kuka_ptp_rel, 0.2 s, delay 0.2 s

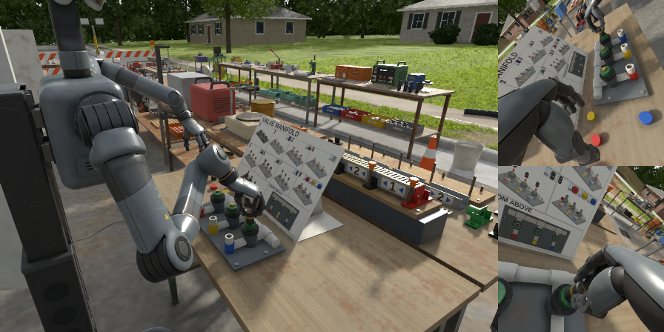R joints 4 36 -45 128 -9 -98 81, 446 -167 136, 1 1 -100, 86 -51 0, 18, tips 16 32 123, 25 66 124, 6 69 124, -14 43 56. L joints 53 102 -71 123 121 -37 -48, 462 298 205, 0 0 -100, -45 89 0, 69, tips 17 -4 124, 27 -89 125, 6 -90 125, -13 -40 66. Torso joints 768. Base. Camera -14 -903 665, 49 78 -39, 85 -53 0

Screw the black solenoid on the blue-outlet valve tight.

R: PTP_REL {A1 0.12, A2 -0.25, A3 -0.06, A4 -0.22, A5 -0.15, A6 -0.25, A7 0.24}
R: GRIP(3.4)
R: SET_thumb({thumb_x 1.3, thumb_y 0.0, thumb_z -0.2})
L: PTP_REL {A1 -0.03, A2 -0.10, A3 0.01, A4 -0.23, A5 0.17, A6 -0.08, A7 -0.21}
L: GRIP(68.8)
